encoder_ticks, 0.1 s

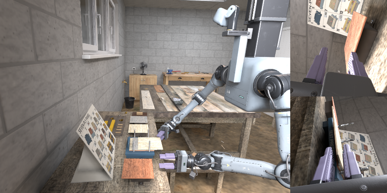R joints 12 48 -52 85 -2 40 127, 480 -155 48, 50 87 1, 0 -1 100, 20. L joints -6 22 -46 100 48 -1 -75, 503 159 80, 100 0 0, 0 0 -100, 42. Torso joints 440. Base. Camera 624 915 597, -4 -97 -24, -100 3 3
2184,2589,1460,3017,2027,2504,3491,20,1976,2302,1528,3187,2594,2036,1195,42,440,0,0,2048

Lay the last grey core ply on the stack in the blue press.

2167,2607,1469,3024,2032,2517,3494,20,1976,2301,1527,3187,2594,2037,1195,42,440,0,0,2048
